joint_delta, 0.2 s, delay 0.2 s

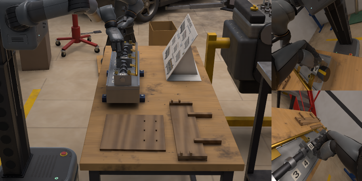R joints 104 37 -99 110 86 -103 160, 524 -56 185, 3 -6 -100, 35 -94 7, 0, tips 15 38 123, 23 46 121, 6 61 126, -14 43 56. L joints 84 63 -80 90 140 -83 -92, 519 149 188, -5 -6 -100, 64 76 -8, 0, tips 25 -45 121, 24 -53 125, 6 -56 125, -14 -42 57. Torso joints 672. Base. Camera 618 -1826 865, 0 89 -45, 100 1 0

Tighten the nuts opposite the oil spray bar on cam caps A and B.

R527504477508524520498503t500498500i500503500m500503499r500500500 L502496498498496499505520t493518503i501489500m500490501r500502508 B500500500
